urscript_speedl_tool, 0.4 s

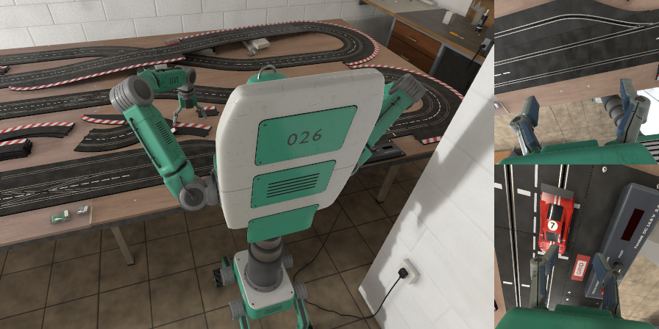R 676 996 1358, 4 100 2, 31 1 -95, 58. L -242 812 1169, 0 100 0, 96 0 29, 116. Base. Camera 1080, 1 68 74, 100 -2 0

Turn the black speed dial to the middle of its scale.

speedl(in_tool([-0.041, 0.185, 0.002, 0.01, -0.07, 0.02]), a=5) # right
rq_move(158) # right
speedl(in_tool([0.000, 0.000, 0.000, 0.00, 0.00, 0.00]), a=5) # left
rq_move(0) # left
set_base([0.000, 0.000, 0.000])
